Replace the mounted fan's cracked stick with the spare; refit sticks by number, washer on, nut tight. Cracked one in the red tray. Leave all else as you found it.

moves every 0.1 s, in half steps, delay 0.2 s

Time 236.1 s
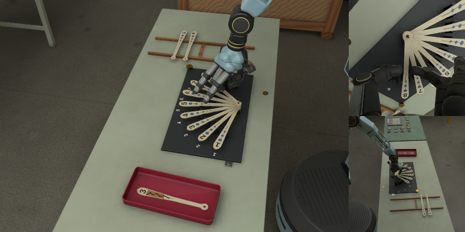C545 R538732521486599491417483447019t500477658i530620661m500520660r470620661e615571523

R463488594500528498500
R461494600502526500500i500501499r500501499
R461496600502524500500
R461498600502522500500
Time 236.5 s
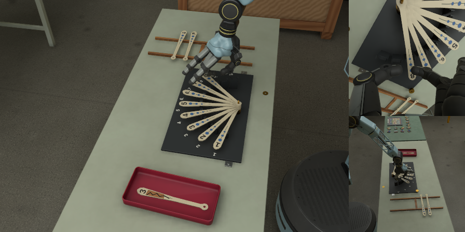C545 R531728538486599494408484465019t500477658i530624658m500520660r470624658e614572526

R461502600500522500500
R461506598500522500500
R461508600502522500500
R461510598502520500500
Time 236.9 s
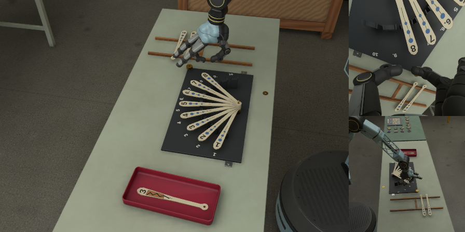C545 R523728559485599496403485481019t500478658i530624657m500520660r470624657e609577533

R461514598502522500500
R461518598502524500500
R464524592502524500500
R466526584502524500500
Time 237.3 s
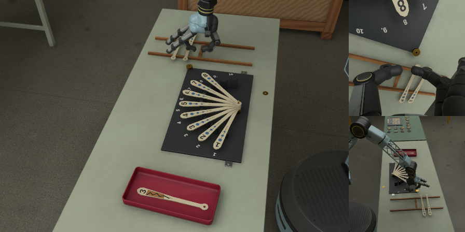C545 R515730580486599499401486497019t500478658i530625657m500520660r470624657e602585541

R473530571502524500500
R479530555502522502500
R486532537500516502500
R491530526500512500500
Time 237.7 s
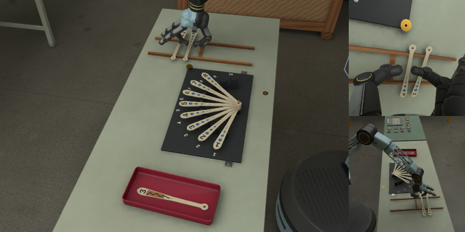C545 R508736597486599502402486514019t500478658i530625657m500520660r470624657e594595547

R493528516502508500500
R496520506
R500512502
R500508502
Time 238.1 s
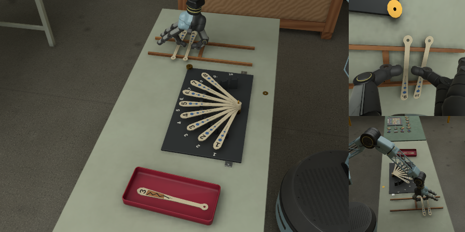C545 R506742602487599503403486522019t500478658i530625657m500520660r470624657e590602550

hold
hold
hold
hold
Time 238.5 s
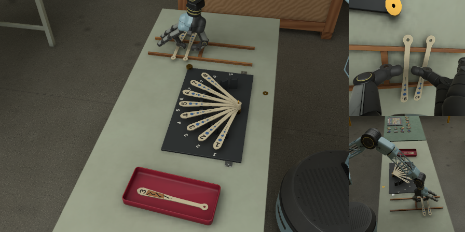C545 R506744603486599503403486522019t500478658i530625657m500520660r470624657e589603550

hold
R500508500t500504500m500496500
R500514502t500505500m500495500
R498512502t500505500m500495500
Rt500504500m500495500
Rt500504500m500495500
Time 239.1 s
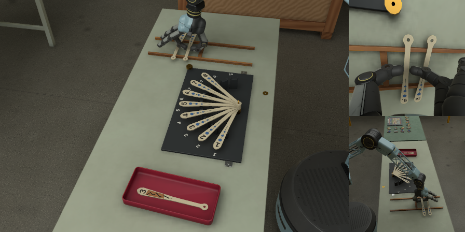C545 R506745603486599503403486522012t500481658i530625657m500516660r470624657e589604551

Rt500504500m500495500
Rt500500499m500499499
Rt500501498i500498502m500496497r500498502
R502490500t500502497i500493506m500493495r500493506
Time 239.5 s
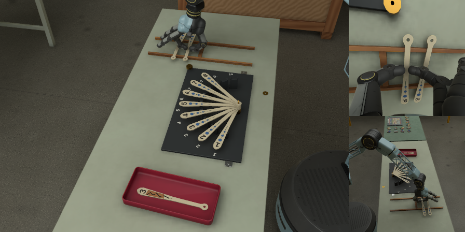C545 R506745603486599503403486522005t500484659i530625657m500513661r470624657e588604551

R502480500t500503498i500493506r500493506
R500472500t500504498i500492506m500493496r500492506
R500474500i500492506r500492506
R498482500i500492506r500492506
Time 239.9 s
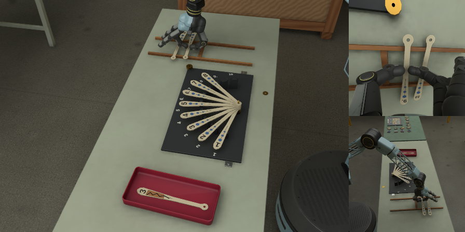C545 R506743603486599503403486522005t500483658i530618662m500512660r470618662e589603551

R500494500i500492505r500492505
Ri500492505r500492505
Ri500492505r500492505
R500496500i500492505r500492505
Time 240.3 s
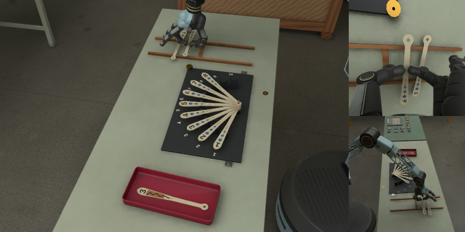C545 R506740603486599503403486522005t500484658i530608669m500512660r470608669e590601550

R502486496i500493504r500493504
R505474488500498500500
R516458469500490500500
R525448447500484500500
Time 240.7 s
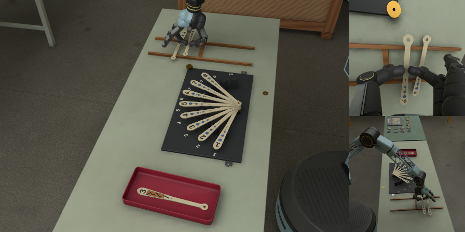C545 R506738602486599503403486522005t500484658i530599675m500512660r470599675e591601549

R534450424500482500500
R540460408500482500500
R543470402498484500500
R545474402498484500500
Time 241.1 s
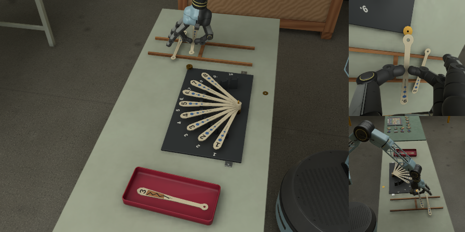C545 R512729590485599502402485511005t500484658i530598675m500512660r470598675e597590544

R545482400498486500500
R547486398500486500500
R547490398500486500500
R547494398498486500500
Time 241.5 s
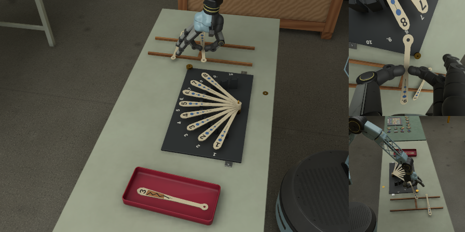C545 R521724569484599500401484500005t500484658i530598675m500512660r470598675e607579535

R545498398498486498500
R545500398498484498500
R545504400500484500500
R545506404500484500500
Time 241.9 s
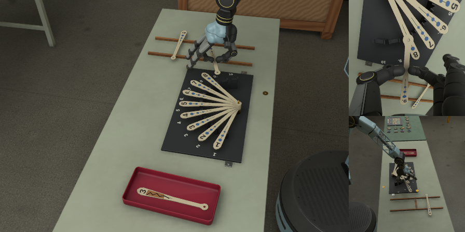C545 R531723547484599499402484489005t500484658i530598675m500512660r470598675e615571526

R540510416498484500500
R531514429498484500500
R525518447498486500500
R518518461498488500500
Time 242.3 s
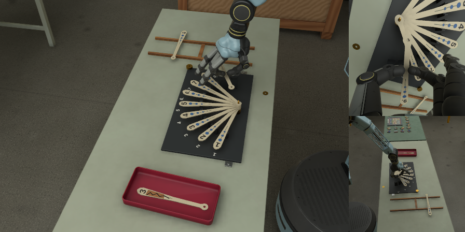C545 R540725528484599497404483478005t500484658i530598675m500512660r470598675e620567518

R511518475500492500500
R507520488500496500500
R502516494
R500510500
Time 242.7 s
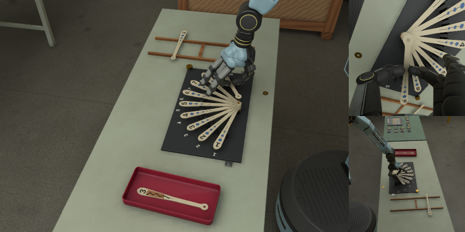C545 R543729521484599495406483471005t500484658i530598675m500512660r470598675e620567517

hold
hold
R500500500
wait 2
R500502498
R502504498
R502508498
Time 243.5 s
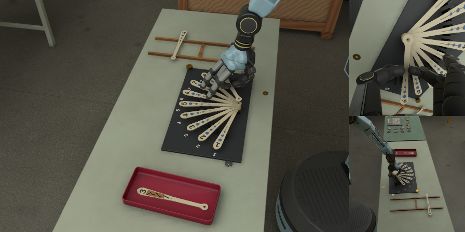C545 R543731520484599495406483470005t500484658i530598675m500512660r470598675e618568517

R500508500
R500506500
R500504500
hold
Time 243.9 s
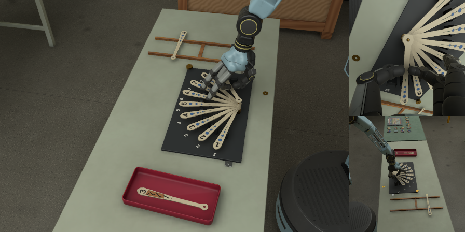C545 R543733520484599495406483470005t500484658i530598675m500512660r470598675e617568517

hold
hold
hold
Rt500503499i500499500m500492496r500498500
hold
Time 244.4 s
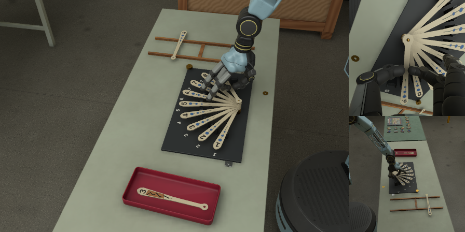C545 R543733520484599495406483470005t500484658i530598675m500512660r470598675e616569517

Ri500498500r500498501
Ri500497501m500492495r500498501
hold
hold
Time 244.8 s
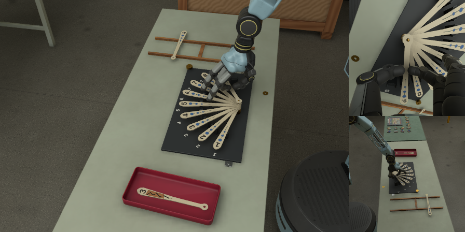C545 R543733520484599495406483470005t500483658i530596676m500512660r470596676e616569517

hold
R498498502
R498500502
R500504500
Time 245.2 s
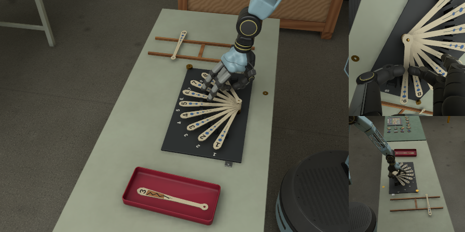C545 R543733520484599495406483470005t500483658i530594676m500512660r470594676e616569517

R500508500
R500508500
R500506500
R500506500
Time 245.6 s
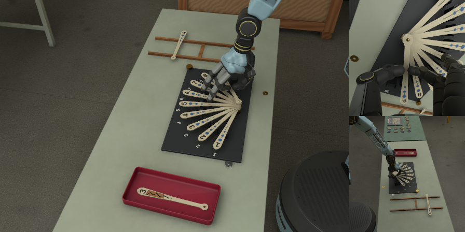C545 R543734520484599495406483470005t500483658i530594676m500512660r470594676e616569518

R500506500
hold
R500502500
hold
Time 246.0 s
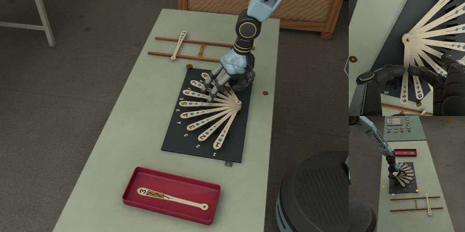C545 R543735520484599495406483470005t500483658i530594676m500512660r470594676e615570518

hold
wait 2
R500502500t500502499m500496498
Rt500499500m500499500
Rm500501500
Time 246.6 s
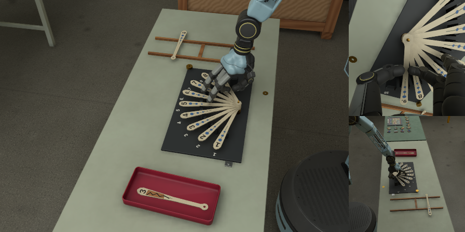C545 R543735520484599495406483470005t500483658i530594676m500512660r470594676e614570518

hold
R502500500t500498500m500502500
Rt500498500m500502500
R502500502t500495500i500510495m500506500r500510495
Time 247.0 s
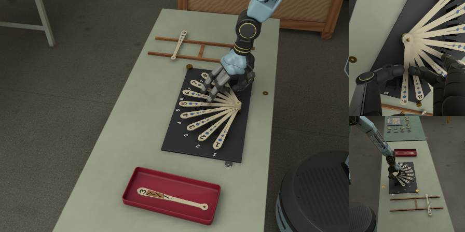C545 R543736520484599495406483470007t500482658i530594676m500513660r470594676e614570518

R502498502i500519489m500507500r500517491
R500488502t500497500i500520488m500505500r500519488
R498476504i500518488r500516489
R487470521500506500500i500511492r500513490
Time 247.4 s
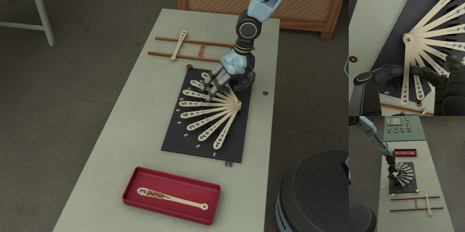C545 R543735520484599495406483470017t500478658i530608669m500519660r470607670e614570518

R474470543500512498500i500508494
R459476568500518498500r500506495
R450482584500520498500
R445488594500518500500i500501499
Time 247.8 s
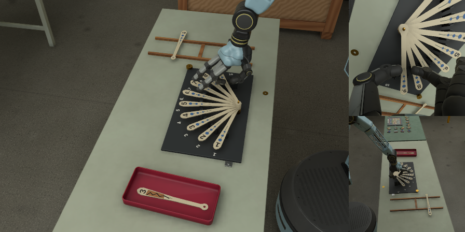C545 R539729527484599496404484476019t500477658i530623659m500520660r470621659e617568518

R443492597500516500500
R443496595500516500500e465528528
R443500595502516500500
R443502595502514500500
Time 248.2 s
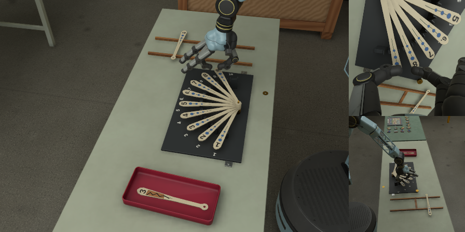C545 R528727546485599498402484489019t500477658i530624657m500520660r470624657e613572525

R443504597502512500500
R443508597500514500500
R443512595500514500500
R443514595502514502500
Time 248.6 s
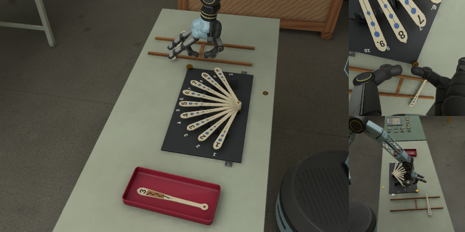C545 R516727567485599499401485499019t500477658i530625657m500520660r470624657e604580532

R443516593502514502500
R446522589502516500500
R450528588502516500500
R456532576502516502500
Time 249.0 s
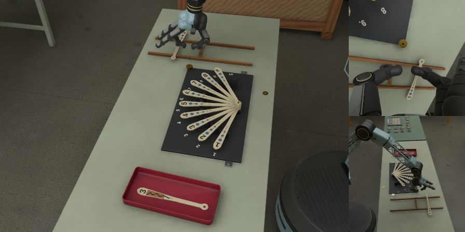C545 R504730587486599501401486509019t500477658i530625657m500520660r470624657e595591540

R465532562502516502500
R474534543500512500500
R481534529500510502500
R489528516502506502500
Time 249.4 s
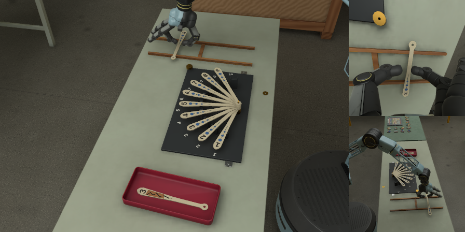C545 R496737602487599503403486521019t500477658i530625657m500520660r470624657e586604548

R496522508
R498514502
R500510502
hold
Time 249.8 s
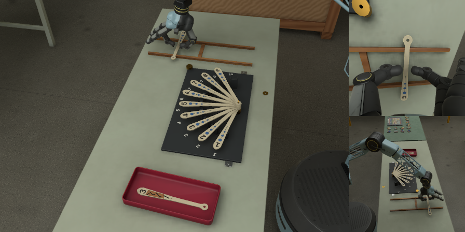C545 R493743605486599503404486524019t500477658i530625657m500520660r470624657e583611550

hold
hold
R500500500
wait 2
R500510500t500504500m500496500
R500516502500502500500t500505500m500495500
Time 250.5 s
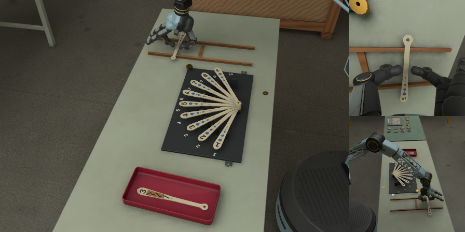C545 R493743605486599504404486524019t500477658i530625657m500520660r470624657e583611550

R498514502t500505500m500495500
Rt500504500m500495500
Rt500504500m500495500
Rt500504500m500495500
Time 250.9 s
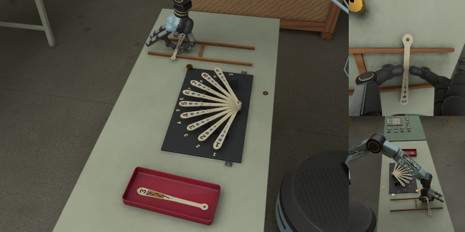C545 R493746606486599504404486525010t500482658i530625657m500515660r470624657e582613551

Rt500499499m500499499
R502500500t500501498i500498501m500496497r500499501
R500492500t500502498i500494505m500494496r500496504
R500480500i500493506r500493506
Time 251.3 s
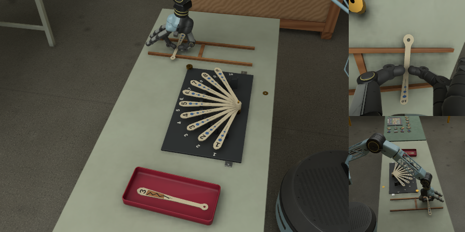C545 R493746606486599504404486525006t500483658i530624657m500512661r470624657e582613551

R500472500t500504498i500492506m500493496r500492506
R500474500i500492506r500492506
R500484500i500492506r500492506
Ri500492505r500492505
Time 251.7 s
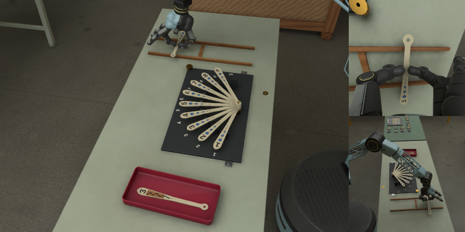C545 R493742606486599504404486525005t500483658i530616664m500512660r470616664e583611550

Ri500492505r500492505
Ri500492505r500492505
R500496498i500492505r500492505
R502488496i500492504r500492504
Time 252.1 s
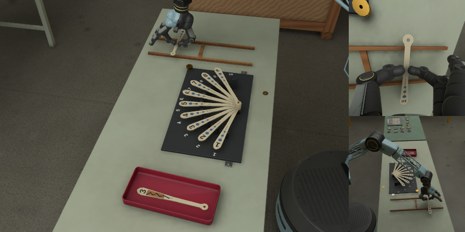C545 R493740606486599504404486525005t500483658i530606671m500512660r470607670e583610550

R506474490500498500500
R519458471500494500500r500495502
R532448449500492500500i500497501r500496502
R545450430500492500500
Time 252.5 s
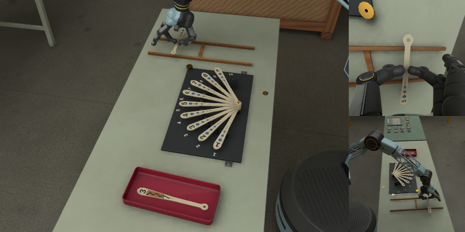C545 R494737604486599504404486524005t500483658i530597675m500512660r470598675e584608549

R552460418500492500500
R558470413500492500500
R560476411500492500500
R558480409498494500500
